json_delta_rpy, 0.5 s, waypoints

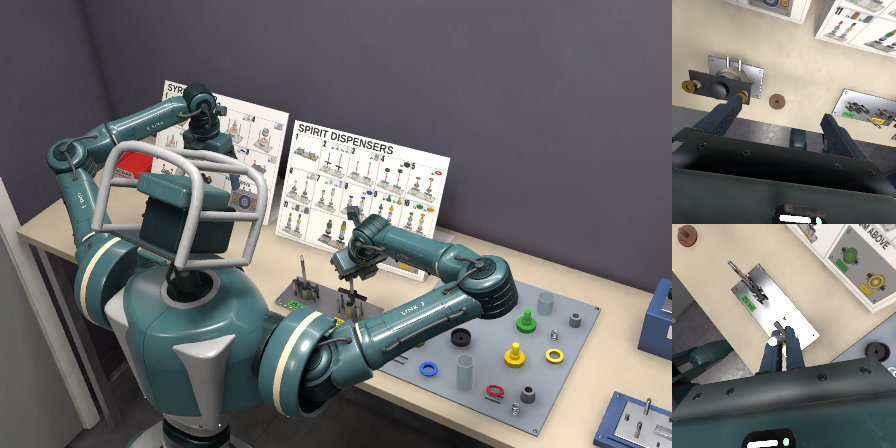R 415 -65 1025, 23 44 -87, 88 -47 0, 7. L 467 333 1121, 0 0 -100, 0 -100 0, 110. Base. Camera -631 -781 2175, 64 45 -62, 53 -85 -7

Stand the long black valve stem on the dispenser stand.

{"right": {"position": {"x": 9.1, "y": 15.3, "z": -30.5}, "rotation": {"roll": 0.0, "pitch": -0.2, "yaw": 0.0}, "grip": 0.04}, "left": {"position": {"x": -0.3, "y": -0.1, "z": 0.2}}}
